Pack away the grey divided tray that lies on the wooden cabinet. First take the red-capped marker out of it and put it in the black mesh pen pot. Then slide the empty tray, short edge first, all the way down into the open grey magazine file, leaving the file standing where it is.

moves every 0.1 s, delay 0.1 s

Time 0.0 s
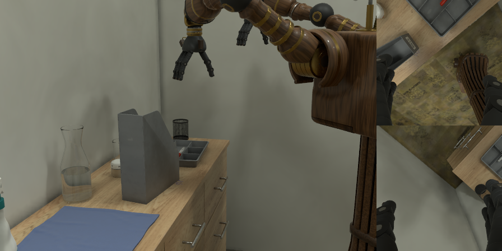C514 R577527764500600500413500451126t500425645i523574647m500574647r477574647e641498714 L506552658500600500587500549126t500576645i523426647m500426647r477426647e536484578

hold
R500497500e500497500 L500497500
R500490500e500490500 L500490500e500490500
R500482500e500482500 L501482500e500483500
R501476499e499481501 L501476499e501478500
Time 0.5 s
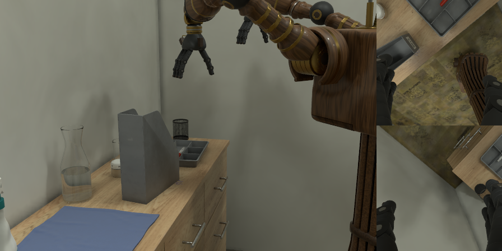C514 R577524764500600500413500451126t500425645i523574647m500574647r477574647e641496714 L506549658500600500587500549126t500576645i523426647m500426647r477426647e536482578

R501476499e499483502 L501476499e501478500
R500481500e500478499 L500480500e499481500
R500488500e501482498 L500488500e499487500
hold
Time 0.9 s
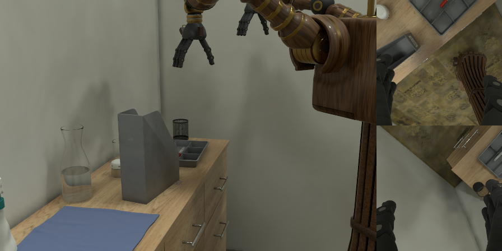C514 R578515764500600500413500451126t500425645i523574647m500574647r477574647e641487715 L506540658500600500587500549126t500576645i523426647m500426647r477426647e536473578

hold
hold
hold
hold
Li500499500r500499500
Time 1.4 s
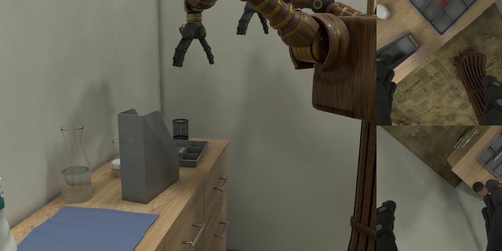C514 R577515764500600500413500451126t500425645i523574647m500574647r477574647e641485714 L506540658500600500587500549126t500576645i523426647m500426647r477426647e536472578

Li500492496r500492496
Li500483492r500483492
Li500481489r500481489
hold
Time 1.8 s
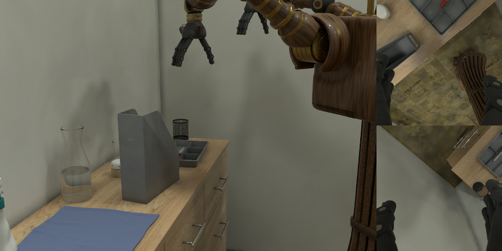C514 R577514763500600500413500451126t500425645i523574647m500574647r477574647e641485714 L506540658500600500587500549126t500576645i523419644m500426647r477419644e536472578

Li500491493r500491493
hold
hold
hold
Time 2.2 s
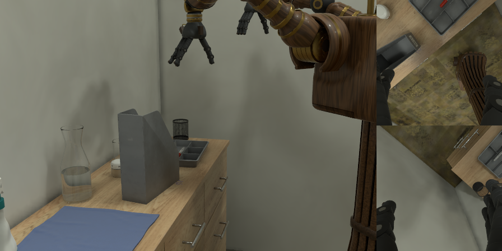C514 R577514763500600500413500451126t500425645i523574647m500574647r477574647e641485714 L506540658500600500587500549126t500576645i523406637m500426647r477406637e536472578

L500505504502498498500t500492500i500492493m500508500r500492493
L500511508505496496500t500488500m500512500
L500520514508492493500t500489500m500512500
L500527519511489490500t500491499m500511499
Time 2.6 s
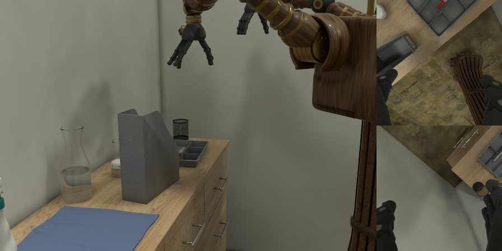C514 R578514764500600500413500451126t500425645i523574647m500574647r477574647e642485714 L506542660503600503585496552119t500570646i523402633m500433647r477402633e535474578

L499534524515485487500t500492500i500497497m500511500r500497497
L500537528517482484500t500493500m500511500
L501536528516481483500t500494500m500512500
L501534526516480483500t500493499m500512500
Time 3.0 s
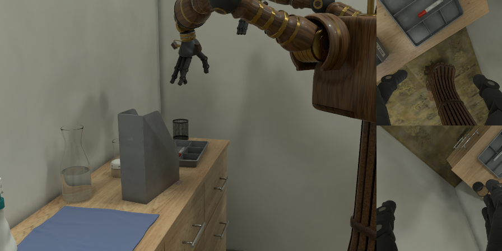C514 R577514764500600500413500451126t500425645i523574647m500574647r477574647e642485714 L506556670519595526569468565096t500560646i523401632m500446647r477401632e527488577

L501532525516479483500t500493499m500512500
L500529524515479482500t500492499m500512500
L498527522514479482500t500491500m500512500
L497525520514478482500t500491500m500512500
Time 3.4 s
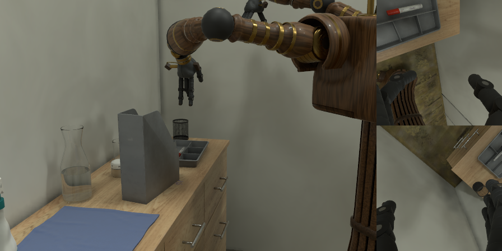C514 R577514763500600500413500451126t500425645i523574647m500574647r477574647e642485714 L507570682530579554535438571074t500552645i523401632m500460647r477401632e522508573

L496524519513477481500t500490500m500512500e501540493
L494522517513477481500t500491500m500512500e501520497
Re499503501 L491521513512477482500t500490500m500512500e503520495
L490519511512476482500t500488500m500512500e507537491
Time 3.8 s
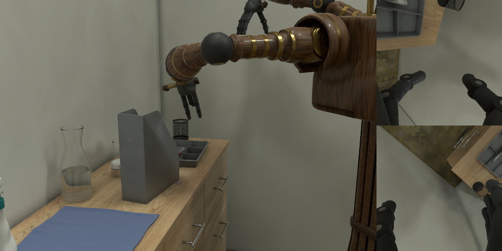C514 R577514763500600500413500451126t500425645i523574647m500574647r477574647e642484714 L505580691527557578491421561051t500543645i523401632m500474647r477401633e522524570

L488518508511476482500t500488500m500505500e509544490
Re499502501 L487518506511476481500t500488500m500505500e513544490
L486518503511476481500t500488500
L485518502510475482500t500488500
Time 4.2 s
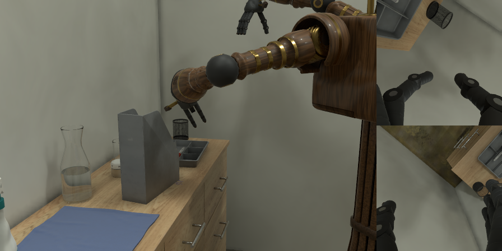C514 R577514763500600500413500451126t500425645i523574647m500574647r477574647e642485714 L499588695510536593450421536030t500531645i523401632m500483647r477401633e526542566

L484518499509475483500t500491500
L484518497509475482500t500494498i500497498m500512496r500497498
L484518495508474482500t500497500i500496497m500501500r500496497
L484518494507474482500t500495499i500497497m500506498r500497497
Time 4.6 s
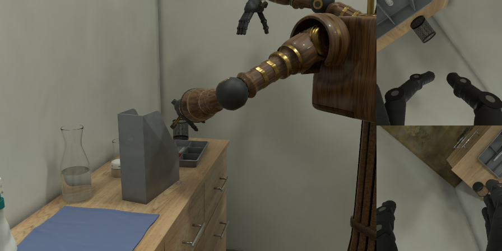C514 R577514764500600500413500451126t500425645i523574647m500574647r477574647e642485714 L491596695482523596423436501015t500520645i523401632m500487646r477401632e534558563

L485518492506474482500t500489496i500501501m500512494r500501501
L487519492505474482500t500500501i500499499m500498500r500499499
L489519493503475481500t500500501i500497497m500493502r500497497
L492518495501476480500
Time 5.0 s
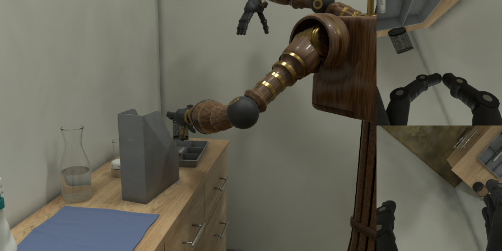C514 R577514763500600500413500451126t500425645i523574647m500574647r477574647e642485714 L484604691452524585416461463000t500513643i523401632m500497642r477401632e542572564

L494517498499477480500
L496515501497478479500i500496497r500496497
L498512505495480478500
L499510508493483477500i500497497r500497497
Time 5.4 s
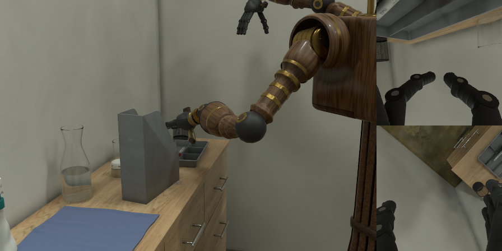C514 R577514763500600500413500451126t500425645i523574647m500574647r477574647e642485714 L481612690436542565425486435012t500516645i523400631m500487646r477400631e549585572

L500507510492485477500i500499499r500499499
L500505512491487476500
L499505512490488475500
L499505511490488476500
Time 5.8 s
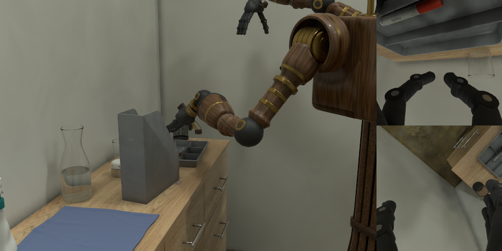C514 R577514763500600500413500451126t500425645i523574647m500574647r477574647e642485714 L480617694443569544440502420012t500516645i523397629m500486646r477397629e549592591

L501506509489488476500
L504508507489487476500
L508509505489487477500
L511510504489487478500
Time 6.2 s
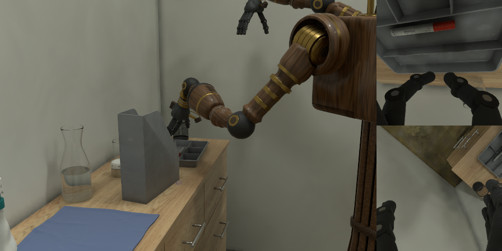C514 R577514764500600500413500451126t500425645i523574647m500574647r477574647e642485714 L481620698467591523458507410012t500516645i523397629m500486646r477397629e546591615

L512509503489489480500
L512508502490490484500
L510506500493493489500
L507504500496496493500
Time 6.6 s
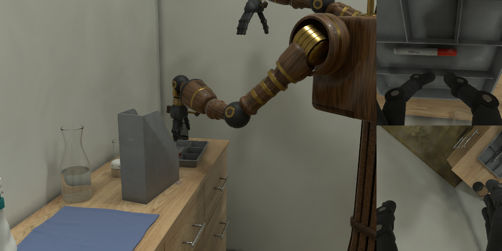C514 R577514764500600500413500451126t500425645i523574647m500574647r477574647e641485714 L487625699493600504476503403012t500516645i523397629m500486646r477397629e544586632

L504501499498498496500
L502500499499499499500
hold
hold
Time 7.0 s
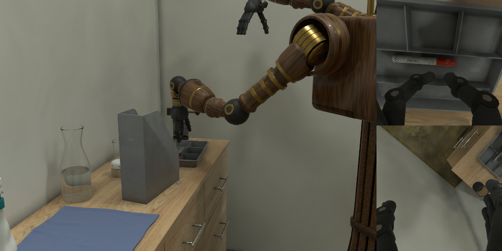C514 R577514763500600500413500451126t500425645i523574647m500574647r477574647e641485714 L489626698500600500480500402012t500516645i523397629m500486646r477397629e544585635

L500506500
L500513500
L501521499
L501526499
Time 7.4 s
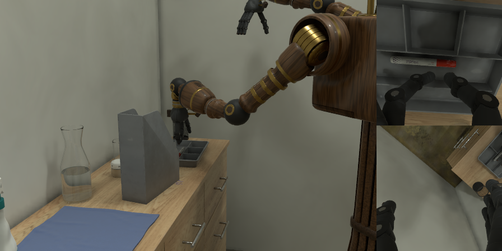C514 R577514764500600500413500451126t500425645i523574647m500574647r477574647e642485714 L489629699500600500480500402012t500516645i523397629m500486646r477397629e545585635

L501524499
L500519499
L499512500
L498505500
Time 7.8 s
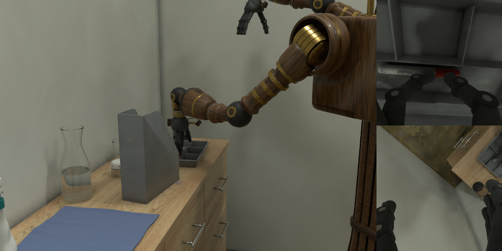C514 R577514764500600500413500451126t500425645i523574647m500574647r477574647e642485714 L489639698500600500480500402012t500516645i523397629m500486646r477397629e547587635

R500500500 L497503501m500499501
L495503501
L494503501m500499501
L494503501
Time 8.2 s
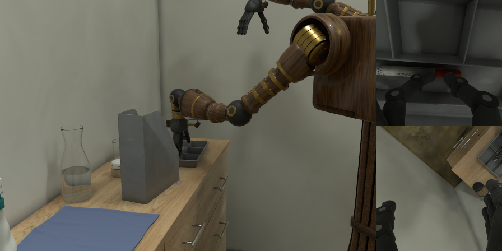C514 R578514763500600500413500451126t500425645i523574647m500574647r477574647e641486714 L488640699500600500480500402011t500516645i523397629m500487646r477397629e546586636

L494503501m500498501
L495502501
L497500500
L498495500
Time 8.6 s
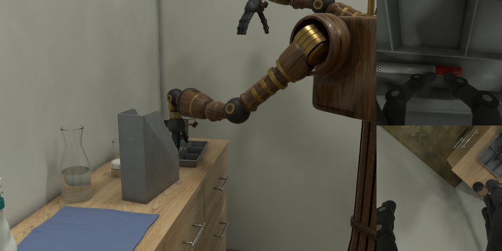C514 R578514763500600500413500451126t500425645i523574647m500574647r477574647e641486715 L485640699500600500480500402011t500516645i523397629m500487646r477397629e545584638

L498487500t500500501m500497502
L499479500m500499500
L500479500m500501500
L501484500
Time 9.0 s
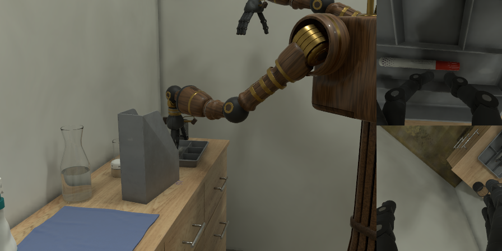C514 R577515764500600500413500451126t500425645i523574647m500574647r477574647e641486715 L485635699500600500480500402014t500516645i523397629m500485647r477397629e544583637

L501491500t500500499
L500497500
hold
hold
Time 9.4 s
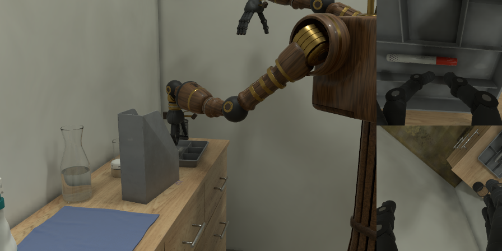C514 R577515764500600500413500451126t500425645i523574647m500574647r477574647e641486715 L485631699500600500480500402012t500516645i523397629m500486647r477397629e543582637

L500499499501496498500t500504500m500496499
L500498498501492496500t500508500m500492499
L499498497502488495500m500492500
L499498496503485493500
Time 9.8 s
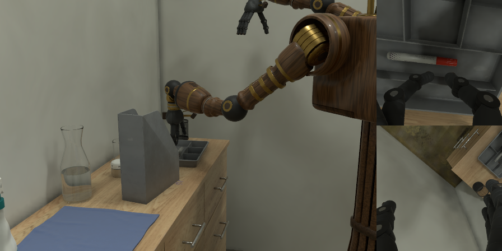C514 R577514764500600500413500451126t500425645i523574647m500574647r477574647e641486715 L485630699503600501485501401017t500518645i523397629m500484646r477397629e542582637

L498497495504483492500
L498497495504483493500
L499498495504483493500
L499498496504483492500
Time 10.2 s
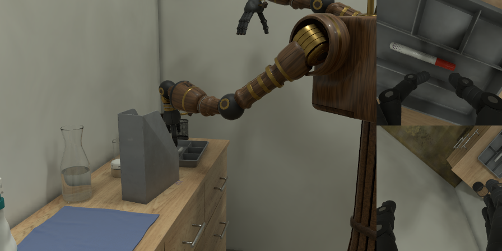C514 R577514764500600500413500451126t500425645i523574647m500574647r477574647e641486715 L484629698512599508510507401027t500523645i523397629m500478647r477397629e539580634

L499497496504483492500
L499497496504483492500
L499498495503483492500
L499498495503483493500
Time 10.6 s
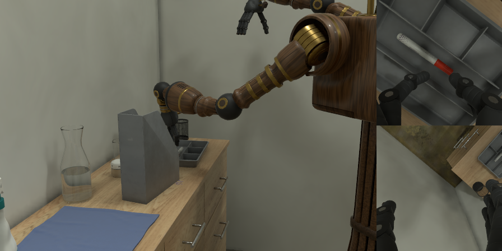C514 R577515764500600500413500451126t500425645i523574647m500574647r477574647e641486715 L484628696520596518536510407028t500524645i523397629m500478647r477397629e536579629

L499500496504484493500
L499504496504486494500
L500514498502491496500
L501523500501496498500
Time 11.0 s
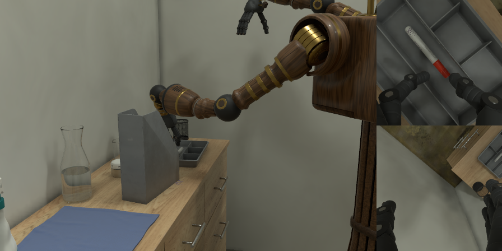C514 R577514764500600500413500451126t500425645i523574647m500574647r477574647e641486715 L483629695524593528558509419028t500524645i523397629m500478647r477397629e535579623

L503525502
L503522503
L504517504500500500500
L504513504m500501500
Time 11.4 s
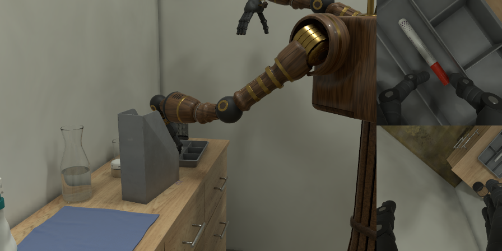C514 R577515764500600500413500451126t500425645i523574647m500574647r477574647e641486715 L484639695525592530561508422028t500524645i523397629m500478647r477397629e537581625

L502508502498500502500t500497499i500502501m500506498r500502501
L501504502495499504500t500498500i500501500m500502500r500501500
L501501502491498507500t500496499i500501501m500506498r500501501
L500501502488498510500t500493498i500503503m500510497r500503503
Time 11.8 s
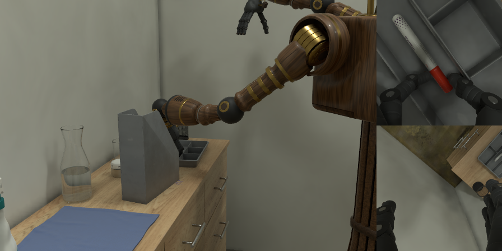C514 R577514764500600500413500451126t500425645i523574647m500574647r477574647e641486715 L485643696523594527562507422023t500522644i523399630m500481646r477399630e538582627

L500502502486498512500i500505504m500511496r500505504
L500502501485498512500t500495499i500506505m500506498r500506505
L500502501488498510500t500497500i500506505m500503500r500506505
L500502501492499507500t500499501i500506505m500501501r500506505
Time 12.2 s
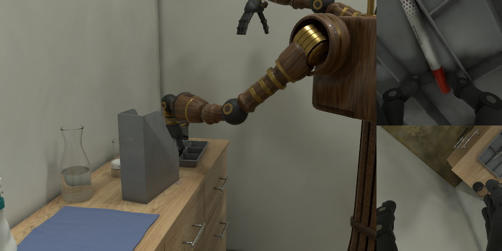C514 R578514764500600500413500451126t500425645i523574647m500574647r477574647e641486715 L485644697507599508564502423015t500519643i523403633m500486644r477403633e543584633

L500502500495499504500t500500501i500507505m500500501r500507505
L500502500498500501500i500504502m500499500r500503502
Lt500501500i500500499m500499500
Li500497498m500501499r500497498
